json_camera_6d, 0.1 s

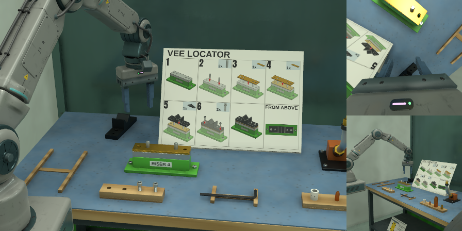R -101 -29 1534, 1 92 39, -88 19 -43, 62. Base. Camera 716, -1 -92 -40
{"arm": {"position": [-0.101, -0.029, 1.534], "rotation": [0.468, 0.340, -0.816, -0.884, 0.194, -0.426], "gripper": 0.062}, "base": [0.000, 0.000, 0.000]}

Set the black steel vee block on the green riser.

{"arm": {"position": [-0.126, -0.041, 1.582], "rotation": [0.154, 0.387, -0.909, -0.988, 0.075, -0.136], "gripper": 0.062}, "base": [0.000, 0.000, 0.000]}
